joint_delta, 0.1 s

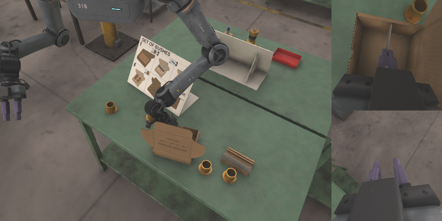R joints -17 10 23 126 -56 -44 36, 453 -296 328, 76 20 -61, 26 -97 0, 32. L joints -1 43 -58 100 20 -89 122, 279 347 85, 9 56 -82, 99 -16 0, 2. Torso joints 720. Base. Camera 923 388 1093, -62 -10 -78, -17 99 1

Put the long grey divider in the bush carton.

L502478495452501532501498 B500500500
